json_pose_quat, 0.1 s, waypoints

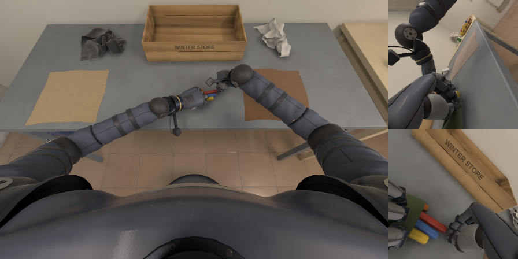R 573 -121 18, 0 0 -100, 98 20 0, 0, tips 15 41 124, 21 51 126, 4 49 125, -13 51 122, -28 53 109. L 497 -32 24, 50 -30 -82, -18 88 -43, 0, tips 14 -46 123, 21 -53 126, 4 -51 124, -13 -47 122, -28 -49 109. Base. Head 0 66. Camera 109 0 596, 41 0 -91, 0 -100 0
{"right": {"position": [0.573, -0.121, 0.018], "rotation": [0.003, 0.632, 0.775, -0.001], "gripper": 0.000, "thumb": [0.015, 0.041, 0.124], "index": [0.021, 0.051, 0.126], "middle": [0.004, 0.049, 0.125], "ring": [-0.013, 0.051, 0.122], "little": [-0.028, 0.053, 0.109]}, "left": {"position": [0.497, -0.032, 0.024], "rotation": [0.235, -0.143, 0.942, -0.192], "gripper": 0.000, "thumb": [0.014, -0.046, 0.123], "index": [0.021, -0.053, 0.126], "middle": [0.004, -0.051, 0.124], "ring": [-0.013, -0.047, 0.122], "little": [-0.028, -0.049, 0.109]}, "base": [0.000, 0.000, 0.000], "head": [0.001, 1.150]}

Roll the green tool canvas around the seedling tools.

{"right": {"position": [0.571, -0.111, 0.018], "thumb": [0.016, 0.045, 0.123], "index": [0.021, 0.048, 0.125], "ring": [-0.013, 0.052, 0.122], "little": [-0.028, 0.054, 0.109]}, "left": {"position": [0.497, -0.031, 0.022], "rotation": [0.233, -0.144, 0.943, -0.190], "thumb": [0.016, -0.053, 0.121], "index": [0.020, -0.046, 0.123], "middle": [0.005, -0.050, 0.124], "ring": [-0.013, -0.046, 0.122], "little": [-0.027, -0.049, 0.109]}, "head": [-0.012, 1.144]}
